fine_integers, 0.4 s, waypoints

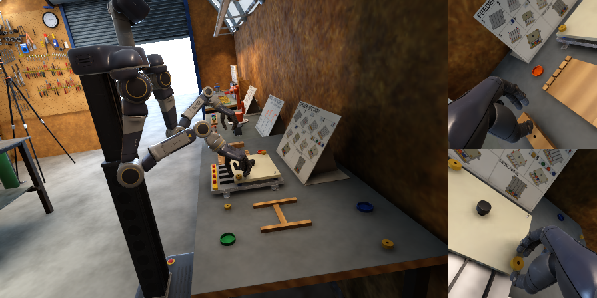R 393 -160 82, 1 1 -100, 99 -11 0, 36, tips 15 22 124, 24 72 125, 6 73 126, -10 40 66, -22 39 59. L 404 349 143, 0 0 -100, -94 34 0, 27, tips 15 -26 124, 24 -68 126, 6 -68 125, -10 -41 66, -21 -39 59. Base. Camera 344 -1095 519, 1 94 -33, 99 -5 -14
39335,-16044,8160,-23351,-20988,-138,3587,1494,2176,12417,2365,7221,12532,598,7303,12558,-971,4000,6564,-2165,3940,5922,40368,34861,14265,17969,-25746,-63,2683,1467,-2587,12421,2403,-6773,12576,644,-6767,12500,-1018,-4052,6634,-2114,-3933,5948,0,0,0

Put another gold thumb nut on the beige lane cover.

37884,-18853,10746,-21115,-23234,-116,3657,1488,2111,12418,2367,7158,12534,598,7203,12558,-973,3991,6561,-2123,3938,5859,40368,34882,14262,17972,-25749,-60,2668,1456,-2616,12415,2405,-6768,12578,642,-6809,12490,-1025,-4044,6553,-2116,-3942,5900,7,-5,0
